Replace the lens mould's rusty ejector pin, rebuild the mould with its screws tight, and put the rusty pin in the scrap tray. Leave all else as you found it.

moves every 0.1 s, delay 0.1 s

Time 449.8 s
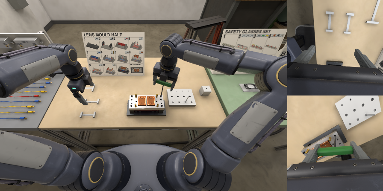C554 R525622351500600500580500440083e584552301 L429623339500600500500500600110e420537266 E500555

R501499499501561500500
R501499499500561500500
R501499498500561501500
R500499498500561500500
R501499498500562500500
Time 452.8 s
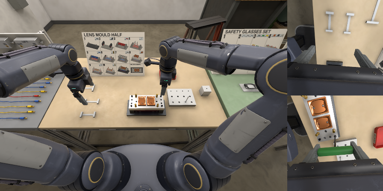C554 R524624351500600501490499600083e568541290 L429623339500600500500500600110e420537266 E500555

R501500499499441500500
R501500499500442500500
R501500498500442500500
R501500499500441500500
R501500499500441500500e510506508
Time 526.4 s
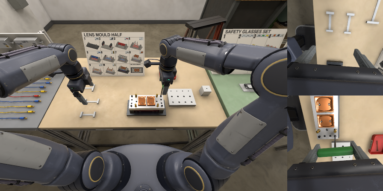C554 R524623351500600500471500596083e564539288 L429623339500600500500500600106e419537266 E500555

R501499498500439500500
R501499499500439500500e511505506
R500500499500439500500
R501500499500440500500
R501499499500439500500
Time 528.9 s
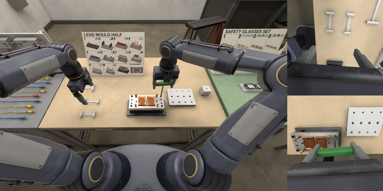C554 R524624351500600500600500509083e582551300 L429623339500600500500500600106e419537266 E500555

R500501499500524501500
R501501499500546501500
R500501499500559500500
R500501499500561500500e492493495
R500501499500562500500
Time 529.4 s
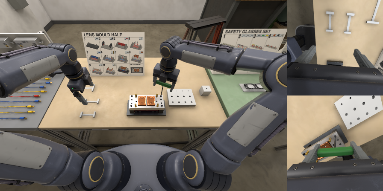C554 R524625351500600500579500438083e579548298 L429623339500600500500500600106e419537266 E500555

R501501499500563500500
R500501499500561500500
R500501498500562500500
R500501498500562500500
R500501498500563500500
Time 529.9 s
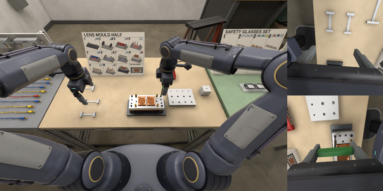C554 R525625351500600500480500402083e574544294 L429623339500600500500500600106e419537266 E500555

R500501499500562500500
R500501498500562500500
R500501499500562500500
R500501499500561500500
R500501499500561500500
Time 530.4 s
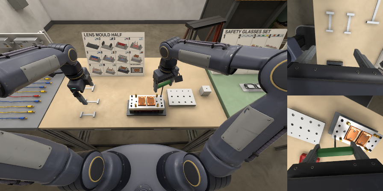C554 R524625351500600500404500472083e569541292 L429623339500600500500500600106e419537266 E500555

R500501499500563500500
R500501499500562500500e494498498
R500501499500561500500
R500501499500562501500
R500501499500562501500
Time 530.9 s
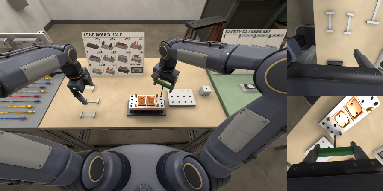C554 R524625351500600500433500574083e566540290 L429623339500600500500500600106e419537266 E500555

R500501499500561500500
R499501499500562500500
R500501499500563500500
R500501499500558500500
R500501499500537500500
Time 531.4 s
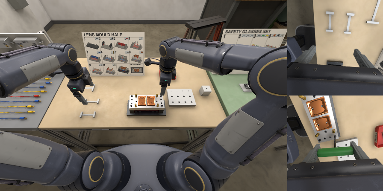C554 R524625351500600500524500597083e562538288 L429623339500600500500500600106e419537266 E500555

hold
hold
hold
R500498499
R500495499500497501500
R500494499501476501500
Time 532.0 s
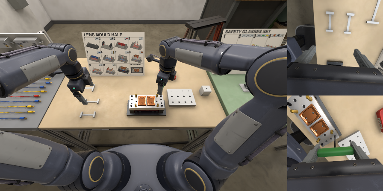C554 R524624351500600500545500589083e560538287 L429623339500600500500500600106e419537266 E500555

R500496498501453501500
R501499498500441500500
R501500498500440500500
R501500499500438500500
R501499499500439500500
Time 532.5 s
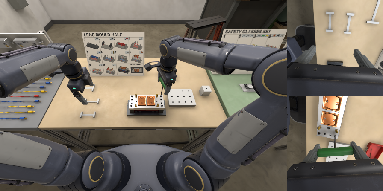C554 R524623351500600500451500587083e564539288 L429623339500600500500500600106e419537266 E500555

R500499499500439500500e510504506
R500499499500439500500
R501499498500438500500
R501499498500439500500
R501500499501438500500
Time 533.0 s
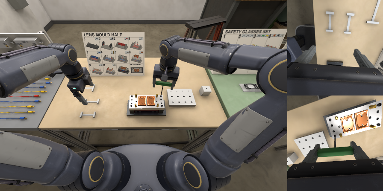C554 R524623351500600500400500507083e568540290 L429623339500600500500500600106e419537266 E500555

R501500499500439500500
R501500499500439500500
R501499500500439500500
R500499500500439500500
R500499500500437500500e511507507
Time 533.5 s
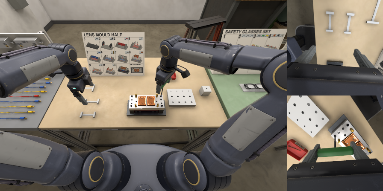C554 R525623351500600500457500410083e573543293 L429623339500600500500500600106e419537266 E500555

R500500499501438500500
R501500499501439500500
R500499499500439500500
R500499499500438500500
R500499500500439500500
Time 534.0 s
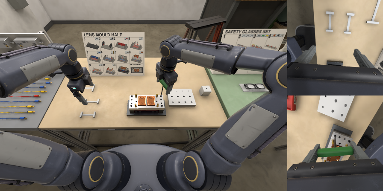C554 R525623351500600500561500421083e578546296 L429623339500600500500500600106e419537266 E500555

R500500499500438500500
R500500499500439500500e511512510
R500500499500442500500
R500500499500463500500
R500500499500486500500
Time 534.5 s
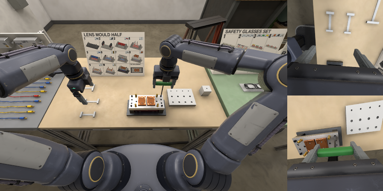C554 R524623351500600500600500506083e582551300 L429623339500600500500500600106e419537266 E500555

R500502499
R500503499
R500503499
R500502499500504500500
R500501499500524501500
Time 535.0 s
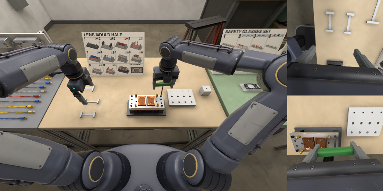C554 R524625351500600500600500507083e582551301 L429623339500600500500500600106e419537266 E500555

R501501499501546501500
R501501499501560500500
R500501499500561500500
R500501499500562500500
R501501499500562500500
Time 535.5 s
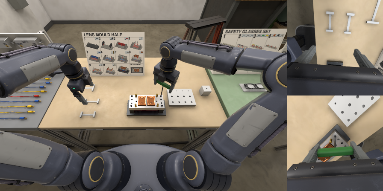C554 R524625351500600500563500422083e578547297 L429623339500600500500500600106e419537266 E500555

R501501499500562500500
R501501499500564500500
R500501498500563500500
R500501498500562500500
R500501498500562500500e493496497
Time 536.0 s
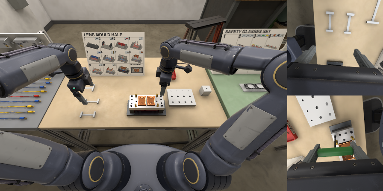C554 R525625351500600500460500408083e573543293 L429623339500600500500500600106e419537266 E500555

R500501499500563500500
R500501499500562500500
R500501499500563500500
R500501499500563500500
R500501499500563501500
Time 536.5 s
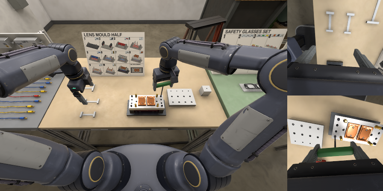C554 R524625351500600500400500494083e569541291 L429623339500600500500500600106e419537266 E500555

R500501499500563501500
R500501499500563500500
R500501499500563500500
R500501499500562500500
R500501499500563500500
